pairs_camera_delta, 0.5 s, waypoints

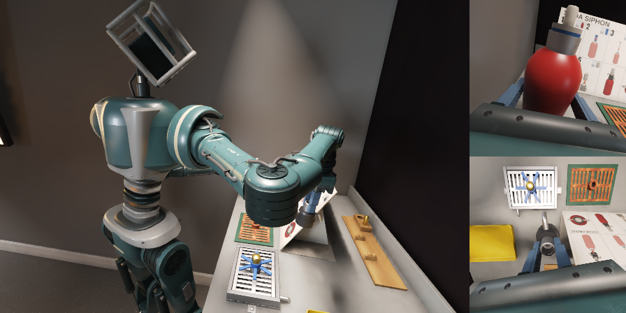R 220 144 638, -12 93 36, -5 -37 93, 25. L 118 118 1169, 96 26 -9, -17 31 -94, 83. Base. Camera 573, 4 -95 -31

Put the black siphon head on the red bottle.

R: position x=-38 y=-107 z=+132 rotation rx=-0.6 ry=+13.5 rz=+7.7 grip=-25 | L: position x=+0 y=+0 z=+0 rotation rx=+0.0 ry=+0.0 rz=+0.1 grip=-10 | base forward=+0 left=+0 turn_left=+0.0
